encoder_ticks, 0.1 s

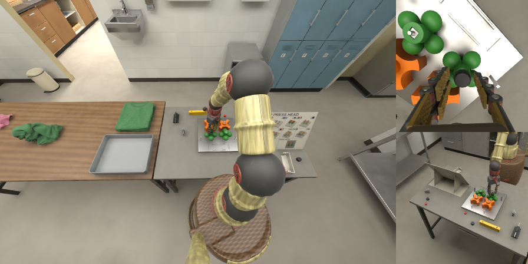R joints 16 11 37 98 1 33 138, 518 -136 923, 0 1 -100, -43 90 0, 44. Torso joints 260. Base. Camera 43 164 1739, 51 -20 -84, -37 -93 0
2229,2178,2475,3162,2058,2422,3614,44,260,0,0,2048

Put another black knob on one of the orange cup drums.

2229,2177,2475,3162,2058,2421,3614,41,260,0,0,2048
